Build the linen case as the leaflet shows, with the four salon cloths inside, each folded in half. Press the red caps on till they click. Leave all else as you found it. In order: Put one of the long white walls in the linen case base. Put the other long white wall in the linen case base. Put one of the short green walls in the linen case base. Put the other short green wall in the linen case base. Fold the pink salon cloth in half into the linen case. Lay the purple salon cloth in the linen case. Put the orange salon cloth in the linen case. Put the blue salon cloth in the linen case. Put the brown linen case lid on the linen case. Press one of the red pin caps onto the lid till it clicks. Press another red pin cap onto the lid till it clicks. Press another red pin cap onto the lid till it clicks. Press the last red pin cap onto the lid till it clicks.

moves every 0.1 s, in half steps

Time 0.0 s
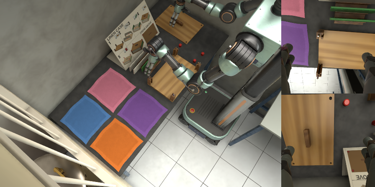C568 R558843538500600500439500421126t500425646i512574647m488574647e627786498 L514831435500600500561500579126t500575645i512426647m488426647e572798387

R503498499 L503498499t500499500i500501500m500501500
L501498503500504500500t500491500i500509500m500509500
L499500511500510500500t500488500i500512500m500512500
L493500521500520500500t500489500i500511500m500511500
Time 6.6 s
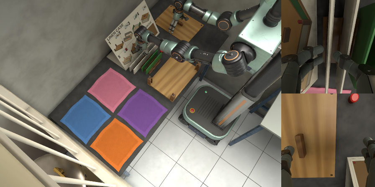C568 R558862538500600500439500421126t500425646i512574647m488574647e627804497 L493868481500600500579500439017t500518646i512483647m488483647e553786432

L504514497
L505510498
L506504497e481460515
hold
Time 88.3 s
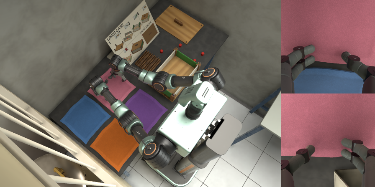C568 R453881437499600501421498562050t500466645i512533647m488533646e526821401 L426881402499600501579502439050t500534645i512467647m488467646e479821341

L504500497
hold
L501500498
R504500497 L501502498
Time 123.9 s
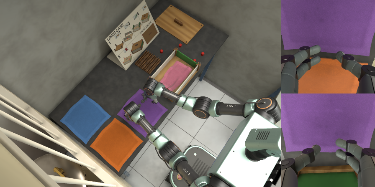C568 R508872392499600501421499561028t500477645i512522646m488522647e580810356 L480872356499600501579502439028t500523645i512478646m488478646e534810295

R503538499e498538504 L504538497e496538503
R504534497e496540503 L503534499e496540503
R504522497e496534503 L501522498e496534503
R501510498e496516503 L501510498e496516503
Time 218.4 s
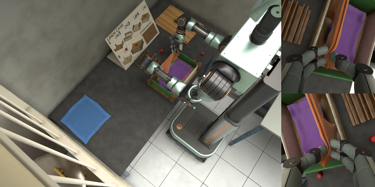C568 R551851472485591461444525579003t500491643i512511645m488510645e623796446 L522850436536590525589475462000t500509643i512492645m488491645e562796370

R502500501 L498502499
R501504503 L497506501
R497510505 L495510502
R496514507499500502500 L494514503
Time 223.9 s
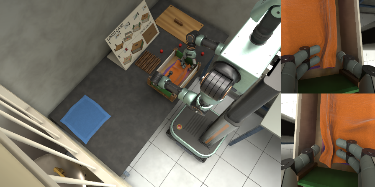C568 R574873454496588453418524552029t500476646i512522647m488523646e638799435 L545873417546587516569477431030t500524646i512477647m488476646e576799358

hold
hold
Lm500499500
Rm500501500
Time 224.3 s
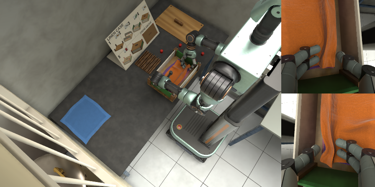C568 R574873454496588453418524552029t500476645i512522646m488524647e638799435 L545873417546588516569477431030t500524645i512478647m488476647e576799358

Rm500501500 Lm500500501
Rm500499500 Lm500500501
Lm500501500
hold
hold
L503500499
Lm500501500
Rm500499500
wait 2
R503494499 L501494498
R503488499 L501488498501500498500
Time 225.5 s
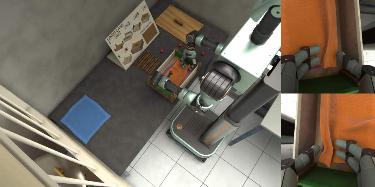C568 R574873454496588453418524552028t500476645i512522646m488522647e638799435 L545873417546587516569477431029t500524645i512478647m488478646e576799358

R501482498499500502500 L502482501
R500478500500502504500 L500476500502500501500
R497474501 L499472502504500502500
R495468504502502505500 L495468504505498503500
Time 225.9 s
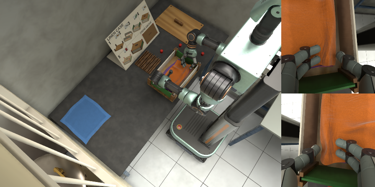C568 R574868454494588453418522553028t500476645i512522646m488522647e639799433 L545868418545587518569478431029t500524645i512478647m488478647e577799357

R487462507504504509500 L490464511507496504500
R483458511506506510500 L485458515508494506500
R479454514506506510500 L482454518508494506500
R475454518504504509500 L478454520508496506500
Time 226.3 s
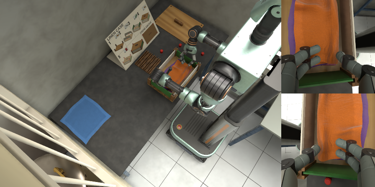C568 R571861456488589456419516556028t500476645i512522646m488522647e640799432 L542861420542588523572484432029t500524645i512478647m488478647e579799357

R463456528503502506500 L465456529506496505500
R452456540502502505500 L453456539505498503500
R447456545501502503500 L446456544
R447456545501502503500 L446456544502498501500
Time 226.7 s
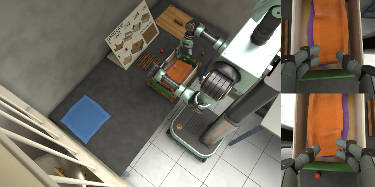C568 R561851464482589459419511558028t500476645i512522646m488522647e633798438 L532851428539588528573489433029t500524645i512478647m488478647e571799362

R447456542 L448456543504498502500
R449454541501502503500 L449456541504498502500
R449452541504502500500 L448452543500498504500
R449456541505500498500 L449454541495500506500
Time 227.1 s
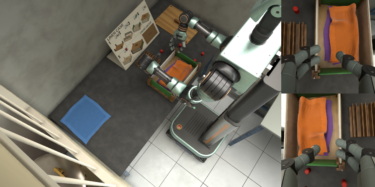C568 R550842473481590460420510559028t500476645i512522646m488522647e623796447 L521842437537588529574490434029t500524645i512478647m488478647e561796369

R447454542506500497500 L448454543494500508500
R447452542506500497500 L448454543494500508500
R449452541508500497500 L450452544494498508500
R450454539508502497500 L451452542494500508500
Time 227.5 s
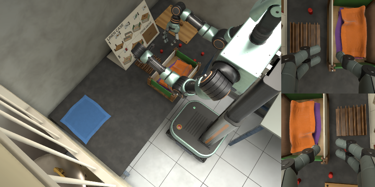C568 R538833482484592464420509559028t500476645i512522646m488522647e611790455 L510833447533591525575491434029t500524645i512478647m488478647e551790380

R457456534508506497500 L454454541493504510500
R462456530509510496500 L458456541494508512500
R469458525512514495500 L460458542492510516500
R475458523514516494500 L462458543493514519500
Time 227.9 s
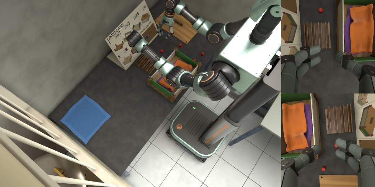C568 R531826488485594470423508564028t500476645i512522646m488522647e603784459 L501826454527594519573493432029t500524645i512478647m488478647e543782391

R478460520514518494500 L464458544492516520500
R479460518514520494500 L464460542492518520500
R477462518513520493500 L464462542490516520500
R477460518514520491500 L464460544492516520500
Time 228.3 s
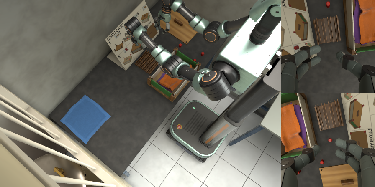C568 R525817493486597482434504575028t500476645i512522646m488522647e597780459 L492817464514599509564498424029t500524645i512478647m488478647e538770401

R476458519515520492500 L464458544492516520500
R479462518514518494500 L465462541493516519500
R484468514512514495500 L472468533494514515500
R488476510509510496500 L481476524496510512500
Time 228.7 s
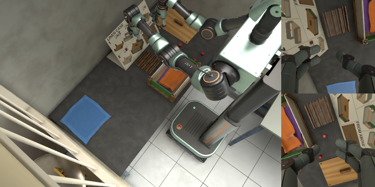C568 R521810497489599492443500582028t500476645i512522646m488522647e591774460 L485810472504600503557500418029t500524645i512478647m488478647e533756409

R494486503505506498500 L490484511498506508500
R500494500 L499492502
hold
hold
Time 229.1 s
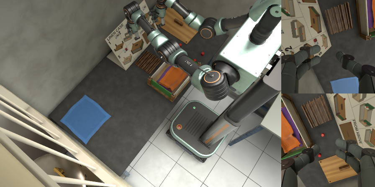C568 R519808498490599496446498584028t500476645i512522646m488522647e590773460 L482808475499600501553502415029t500524645i512478647m488478647e532752410

hold
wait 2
L503496495
hold
hold
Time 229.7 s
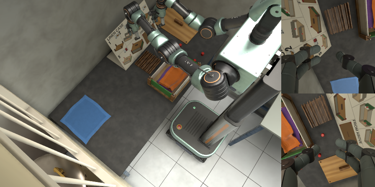C568 R519808499490599496446498584028t500476645i512522646m488522647e590773460 L482808475499600501553502415029t500524645i512478647m488478647e532753410

L505498496
hold
L504498497 B500503501
B501513503
